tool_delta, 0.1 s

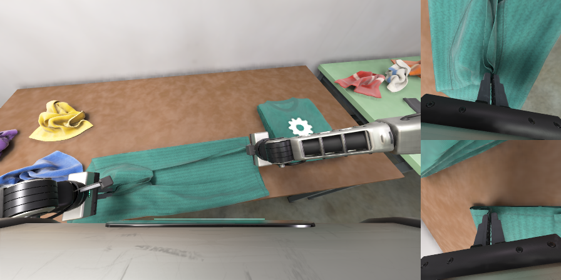R 164 503 278, -7 85 51, 13 52 -84, 4. L -340 483 98, -3 97 25, 14 25 -96, 5. Base. Head 0 58. Camera 1338, 0 85 53, 100 0 0

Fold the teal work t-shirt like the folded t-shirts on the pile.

R500501501501500500502 L500502504503500501502 B500500500 E500500
